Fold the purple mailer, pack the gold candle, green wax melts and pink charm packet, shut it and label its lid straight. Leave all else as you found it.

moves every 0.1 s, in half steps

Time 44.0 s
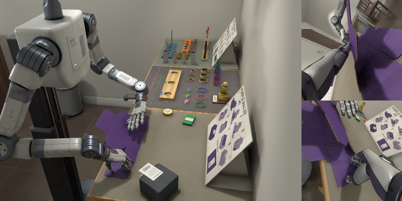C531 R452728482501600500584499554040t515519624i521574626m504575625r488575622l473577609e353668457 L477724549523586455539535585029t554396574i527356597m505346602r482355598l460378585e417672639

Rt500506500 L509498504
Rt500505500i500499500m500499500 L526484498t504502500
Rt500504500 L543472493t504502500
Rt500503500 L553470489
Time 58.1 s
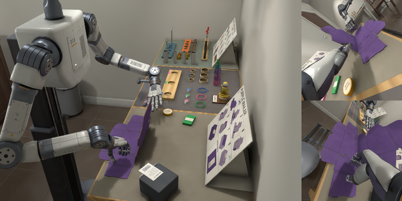C531 R451721495507600498544499590040t515520625i521574625m504575625r488575622l473577609e364666444 L494723590517592463519533592030t555396574i527356597m505346602r482355598l460378585e421662653

R512502551500466500500 L400518520506482516500t501500500
R520504564501478503500e553532533 L399518522505482518500t501500500
R527506571501490506500e552540552 L399518522505482518500e425460529
R531506573500498507500e551538558 L400518520506482516500
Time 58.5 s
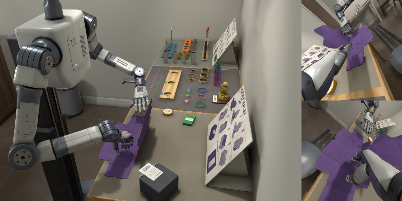C531 R455722508506600499528499596040t515520625i521574625m504575625r488575622l473577609e375672449 L472727595510595469502531595030t556396574i527356597m505346602r482355598l460378585e404655660

R532508572500500507500 L399518519506482516500t499500500
R529512565501500506500 L399522515506482513500
R527516557501500506500 L397528511503480509500
R517520533 L401532504501478506500
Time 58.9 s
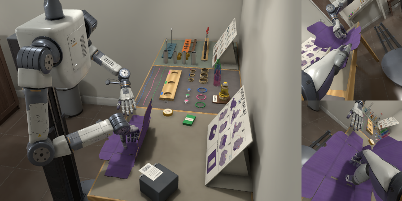C531 R461724520501600499528500596040t515520625i521574625m504575625r488575622l473577609e386678460 L453731599505596474488526596030t555396574i527356597m505346602r482355598l460378585e386647661

R507524512 L402536500501478503500
R500528500 L401540497500476500500
R500526500 L406544493500476500500
R500516500 L434552480500478500500
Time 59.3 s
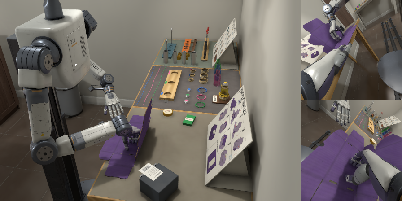C531 R463728523500600500528500596040t515519625i521574625m504575625r488575622l473577609e387679462 L432739599508596475471526592030t555396574i527356597m505346602r482355598l460378585e366643651

L467560463502482501500
L488548442502488501500
R499516497502500501500 L493526423500492500500e493526464
Rt500502500i500502501 L491508412e494518472
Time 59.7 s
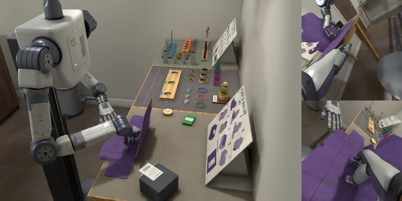C531 R463729523501600500528500596041t515518624i521573625m504574625r488575622l473577609e387679462 L424749588511597476460526588030t555396574i527356597m505346602r482355598l460378585e361649640

Rt500503500 L489500408
Ri500502501 L489498408
Ri500503501 L487496412
L491486434
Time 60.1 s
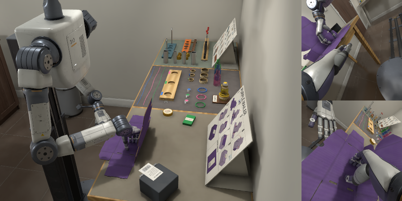C531 R463728523501600500528500596041t515518624i521573625m504574625r488575622l473577609e387679462 L421749569511597477460526588030t555396574i527356597m505346602r482355598l460378585e360653634

Rt500504500 L497472457500500500500l501500500
Ri500504500 L499460480502498501500
R499516497 L501452491503498502500l500498499
L509450494503496502500
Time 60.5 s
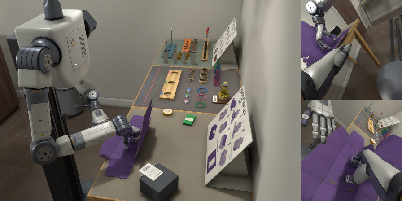C531 R463728523501600500528500596040t515519624i521574625m504574625r488575622l473577609e387679462 L420742563510597478458524588030t555396574i527356597m505346602r482355598l461379587e357650633

L516450494504494501500l499497497
L522454493506494502500l499496495
L528456490506494502500l499497496e481494471
Rt499503499 L537462488506494502500l499497495e496506481
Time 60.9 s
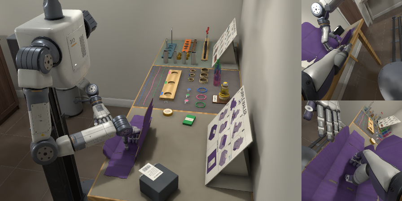C531 R463728523501600500528500596040t516520624i521575625m504574625r488575622l473577609e387679462 L424733561509598483454520587030t555396574i527356597m505346602r482355598l461379588e351648626

Rt499502500 L542468487505494503500l499497495e504516479
Rt498502500 L548480486503494502500l498497496e511524476
L552488484504494501500e520532477
L553500485504494501500e530538487
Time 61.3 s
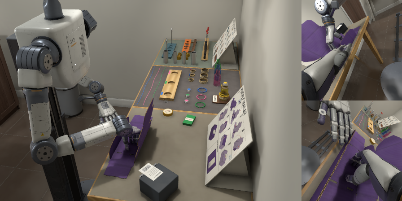C531 R463729523501600500528500596040t515520624i521576625m504574625r488575622l473577609e387679462 L433728559508599487450515585030t555396574i527356597m505346602r484358600l460377584e353652621

Ri501501501 L549510487503496502500r497497497l499499499e537540496
L532510492r496496496l500500501e526526501
Ri501500501 L514506497r495496496l501501501e512510501
Lr495497496e503502499
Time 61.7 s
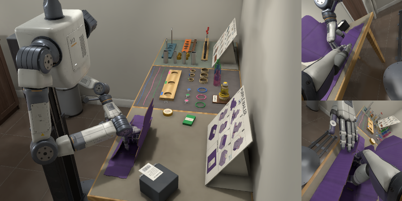C531 R463728523501600500528500596040t515519624i521575626m504574625r488575622l473577609e387679462 L439729557507599488449514585030t555396574i527356597m505346602r485356599l459376584e358658621

Rt498502500 Lr495499498
Lr496501501
Lr496499497
Ri501500500 L497502501
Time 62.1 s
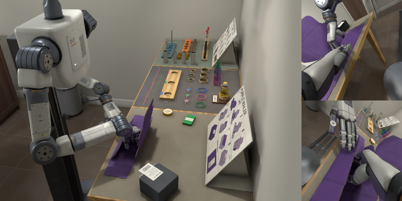C531 R463728523501600501528499596040t515519624i521575626m504574625r488575622l473577609e387679462 L439729557508599488449514585030t555396574i527356597m505346602r483355598l460377585e358658621

L478498507500500500500r496502501e496484536
L457494514497502501500r497499497e492466562
L446500517496504499500r498498495
L445512518494506498500r499496493
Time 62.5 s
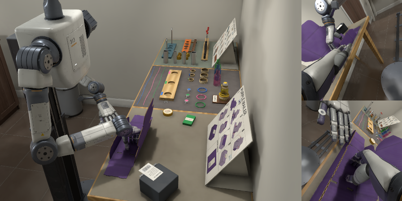C531 R463728523501600500529500596040t515519624i521575626m504574625r488575622l473577609e387679462 L430728560509599486451517585030t555396574i527356597m505346602r480356599l460377585e357652631

Ri501500500 L452518521497510498500r499497493
L465512524500516500500r501499497
L490492529503524502500r502500500
L513474538509532504500r502501502
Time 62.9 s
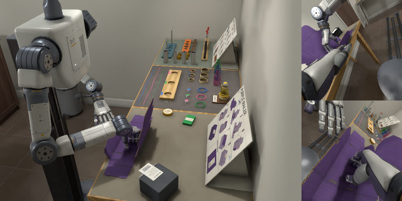C531 R463728523501600500528500596040t515520624i521575626m504574625r488575622l473577609e387679462 L424729565507599485464516592030t555396574i527356597m505346602r481354595l460377585e363647645

Ri500499499 L526464541511536505500
L532462543511536505500e574494566
Rt498501500 L543470555508532503500e591486573
Rt498501500 L555478565503530502500e608472579
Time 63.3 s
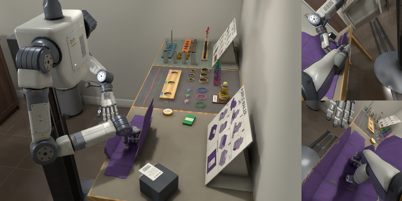C531 R463729523501600499528500596039t515520624i521574625m504575625r488575622l473577609e387679462 L432722576502600491488509599030t555396574i527356597m505346602r482355597l460377585e379645659

Ri500500501 L564484574502528501500e615458576
L566488578502526501500e607450564
L566490578502524501500e590452548
Rt499501500 L569490577499524502500e572462533
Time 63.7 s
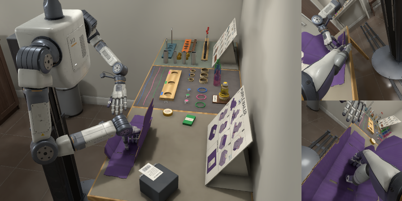C531 R463729523501600500528500596039t514519624i521573625m504574625r488575622l473577609e387679462 L446719593500600492507508599030t555396574i527356597m505346602r482355597l460377585e401635673

Ri499502500 L573490570499522502500e550484514
L578492559496518502500e542504502
L587498532491510503500e540534486
L597504502484502506500
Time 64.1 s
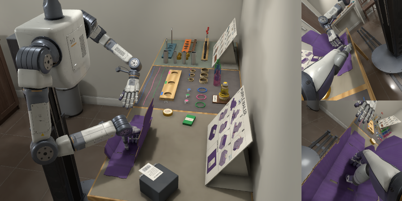C531 R463729523501600500528500596039t514519624i521573625m504574625r488575622l473577609e387679462 L463717602497599486518514597030t555396574i527356597m505346602r482355597l460377585e412636674

Ri500502501 L601508481483496508500
L605508476481494507500
L603510475481494507500
Rt500501500 L601510474481494507500
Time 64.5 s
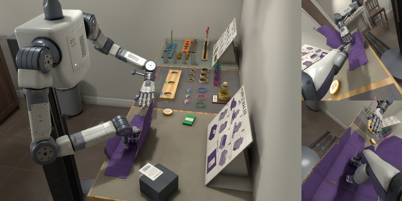C531 R463728523501600500528500596039t514519624i521573625m504574625r488575622l473577609e387679462 L484719597492596472513529595030t555396574i527356597m505346602r482355597l460377585e423651663

Ri500503500 L600510475481494507500
L595510477481494507500
L560506485
Ri500503501
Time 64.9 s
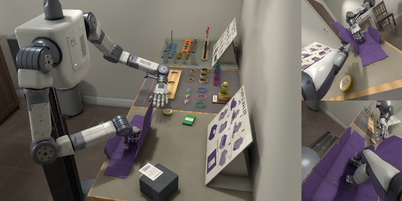C531 R463729523500600500528500596039t515520624i521574625m504574625r488575622l473577609e387679462 L499720592489592462509539592030t555396574i527356597m505346602r482355597l460377585e437660651

Rt500500501 L500502500500500500500
hold
Ri500504501
hold
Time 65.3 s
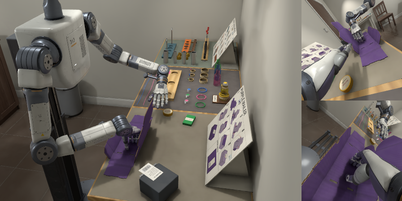C531 R463728523501600500528500596039t515520625i521574626m504574625r488575622l473577609e387679462 L499720592490592462509539592030t555396574i527356597m505346602r482355597l460377585e437660651

hold
L503502502
L502502504
Ri499504500
Rt500499500
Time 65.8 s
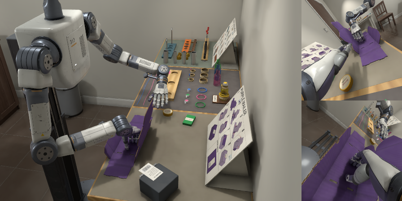C531 R463728523501600500528500596039t515520625i521574626m504574625r488575622l473577609e387679462 L499720593490592462509539592030t555396574i527356597m505346602r482355597l460377585e437660651

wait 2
Rt501499500 Lt500501501i500502502m500502501
Lt500505507i501507508m500522516r501509509l500502502
Lt496512513i502520518m500577521r503549524l502519515
Ri500504501 Lt489518517i502525519m500607484r507595504l510564515
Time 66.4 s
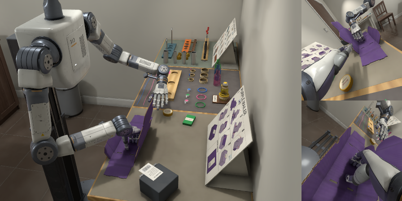C531 R463729523501600500528500596040t515519624i521574625m504574625r488575622l473577609e387679462 L499720593490592462509539592017t554401581i528364605m505374620r483369610l461382589e437660651

Lt478520513i502520513m501587449r507595456l517582482
Rt501499501 Li501511506m500540446r504557439l515563458
Lt489505500i500508504l509524456
Ri501504501 Lt497503501i499507503l503502481
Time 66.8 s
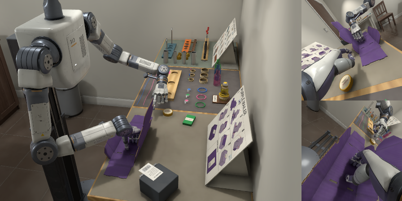C531 R463728523501600500528500596040t515520624i521574626m504574625r488575622l473577609e387679462 L499720593490592462509539592000t533420593i529385619m505461570r490463563l478464563e437660651

Lt500503502m500499494r500500498
L509512479t500503502i500502501r500500498l501499496
Ri500504500 L520534444500502500500t500502501l500499497
L525548418500504500500
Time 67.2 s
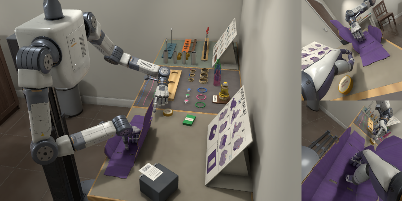C531 R463728523501600500528500596040t515519625i521574626m504574625r488575622l473577609e387679462 L501724588489592462509539591000t533422595i529390621m505460564r490463559l478463555e439662647

L524548413l500500499
L508544423503502499500
L482536440
Rt500498500 L461526469
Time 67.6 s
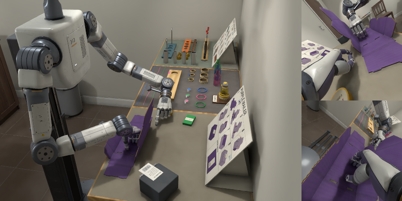C531 R463728523501600500528500596040t515520625i521575625m504574625r488575622l473577609e387679462 L502733571488592463511538592000t533422595i529390621m505460564r490463558l478463554e443668635

Ri500502500 L450514500498496499500
L449504519499486494500e433494547
L445500518501474491500
L443498510502466489500
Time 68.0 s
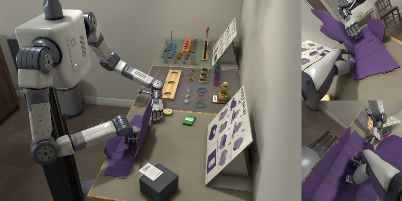C531 R463729523501600500528500596041t515519624i521575625m504574625r488575622l473577609e387679462 L491734573496592462503538592000t533422595i528390621m505460564r490463558l478463554e429668643

L442498500503464488500
L445498490504464486500
Rt499499500i499502501 L446498481504462486500
L449500471505462489500
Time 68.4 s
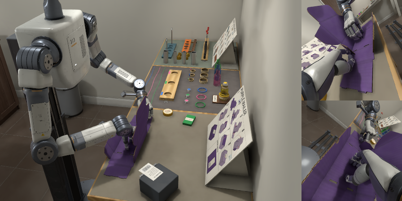C531 R463729523501600500528500596041t515519624i521575625m504574625r488575622l473577609e387679462 L480734572514593466481536591000t533422595i527390621m505460564r490463558l478463554e408665649

Rt499499501 L456500461507464490500i502500500
Ri500502501 L466498451506466492500
L480496443504466493500i502499500
L495496442505468496500
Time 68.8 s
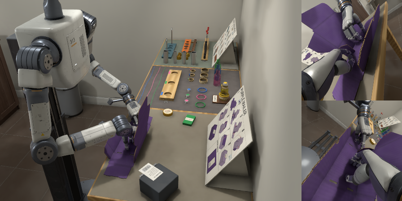C531 R463728524501600500528500596040t515519625i521574626m504574625r488575622l473577609e387679462 L473733563528593475460535585000t533422595i529392622m505460564r490463558l478463554e391667642

L510498449507472497500i502498499
L512500464506480499500
Rt500499500 L507502483
Rt500499500i501502500 Li500498499
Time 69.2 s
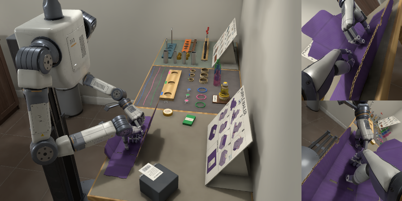C531 R463728523501600500528499596040t515520625i521575626m504574625r488575622l473577609e387679462 L474732556532593483448533579000t533422595i530391621m505460564r490463558l478463554e380672624

L502502501500500500500i499498499
Ri501502500 L503502499
Ri500502500
R501500498 L501500498i499499500
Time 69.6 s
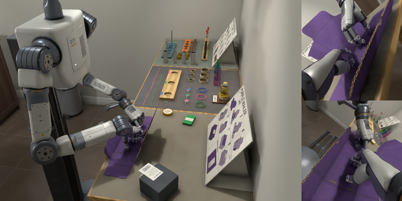C531 R463728523501600500528500596040t515519624i521575626m504574625r488575622l473577609e387679462 L474733556532593482448533579000t533422595i530390621m505460564r490463558l478463554e381672624

Li499499500
hold
Ri500499500
Rt500501500 Li499501500
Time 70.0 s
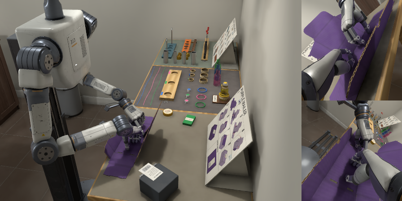C531 R463728523500600500528500596041t515519625i521576626m504574625r488575622l473577609e387679462 L474732556532593482448533579000t533422595i529389621m505460564r490463558l478463554e380672624

Ri500498500
hold
L500502500
Rt500500499 Li500501501
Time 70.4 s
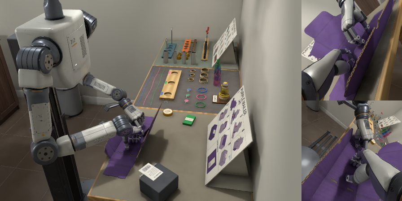C531 R463728523500600500528500596040t515519625i521574626m504574625r488575622l473577609e387679462 L474732556532593482448533579000t533422595i529390621m505460564r490463558l478463554e380671624

L498502499
L497502505500504500500
L493502524497516501500
Rt500500501 L491504549496524502500
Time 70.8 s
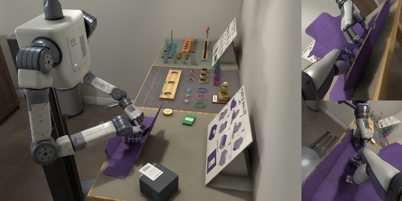C531 R463728523500600500528500596040t515519624i521574626m504574625r488575622l473577609e387679462 L473733558531593480453533582000t533422595i528391622m505460564r490463558l478463554e384670630

L496504574495520504500
L503502586496512502500e573436621
L505500590e552436592
L502500583501504503500e527448564
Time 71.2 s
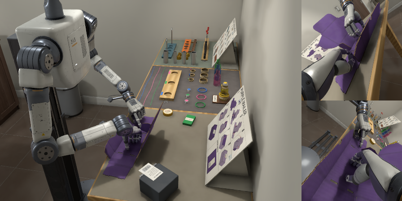C531 R463728523500600500528500596040t515519625i521574626m504574625r488575622l473577609e387679462 L473733575528593475461534585000t533422595i528391622m505460564r490463558l478463554e398658656

L489496560505512511500
R500502500t500500499 L476492539509522518500
L471492533512528522500
L463494531510526521500
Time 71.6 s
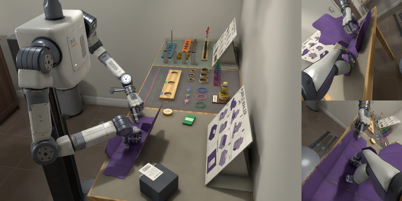C531 R463728523500600500528500596039t515520624i521573626m504574625r488575622l473577609e387679462 L469732586514597478470525592000t533422595i528391622m505460564r490463558l478463554e406648666

Ri500501500 L442496526506516516500
L420498519503508509500
Rt500500501 L411498508501502503500
Ri500502500 L423500492500498500500
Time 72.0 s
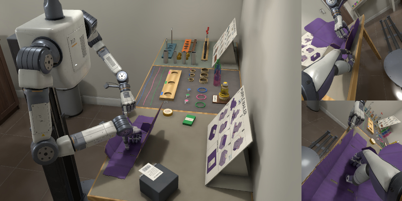C531 R463728523500600500528500596039t515519624i521574625m504574625r488575622l473577609e387679462 L453731590505598480475520595000t533422595i528391622m505460564r490463558l478463554e403640671

L463502466
Ri500501500 L504500450
Ri500499500 L537500467
Rt501499500i500499500 L550500486499502502500
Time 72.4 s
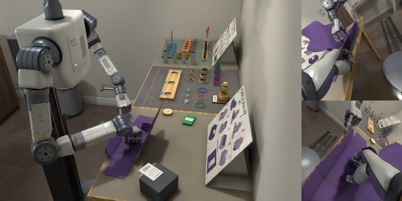C531 R463728523500600500528500596040t515520625i521575625m504574625r488575622l473577609e387679462 L451731583506598481475520595000t533422595i528391622m505460564r490463558l478463554e403643669

L554498491502506501500
L552498484502508501500
L546498471504510501500i500499499
Rt501500499 L539498459504512501500
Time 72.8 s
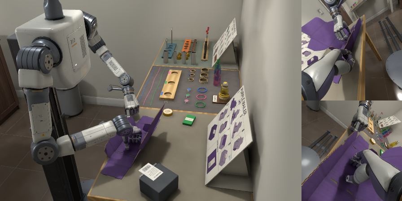C531 R463728523500600500528500596041t515519625i521574625m504574625r488575622l473577609e387679462 L461731580504598481479519596000t533422595i529391622m505460564r490463558l478463554e411650665

L526496450505516503500
L514496447507520504500
L500494450509524504500
Rt499500501 L488494453511526505500
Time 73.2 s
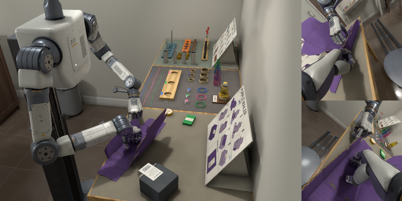C531 R463728523500600500528500596040t516519624i521574625m504574625r488575622l473577609e387679462 L465730569499599487493513599000t533422595i529390621m505460564r490463558l478463554e418658658

L479494462510526507500
Ri500501500 L476494475510522507500
L483496486505514503500r500499501
Rt500503500
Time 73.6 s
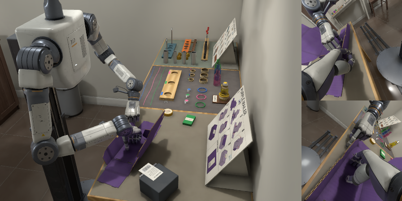C531 R463728523500600500528500596042t515517625i521574625m504574625r488575622l473577609e387679462 L461729563494600493508507599000t533422595i529390621m505460564r490463558l478463554e423661654

hold
hold
Rt501504499
L505500503500496500500
L515500517495486497500
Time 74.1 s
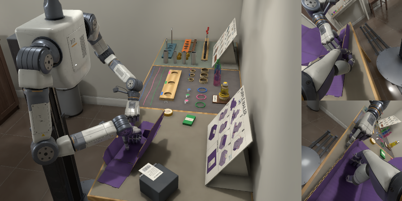C531 R463728523500600500528500596039t515520624i521574625m504574625r488575622l473577609e387679462 L461729563494600493507507599000t533422595i529390621m505460564r490462559l478463554e423661654

L526500534490476493500
Rt500499500 L528494548490470493500
L528486559489470495500
Rt500498500 L527476568489476495500i500500501
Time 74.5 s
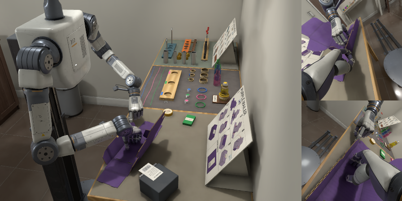C531 R463728523500600500528500596039t515521624i521574625m504574625r488575622l473577609e387679462 L467728572500599485488515598000t533422595i529390621m505460564r490462559l478463554e418654661

L522474565493482496500
L512482539497490498500
Li500501500
hold
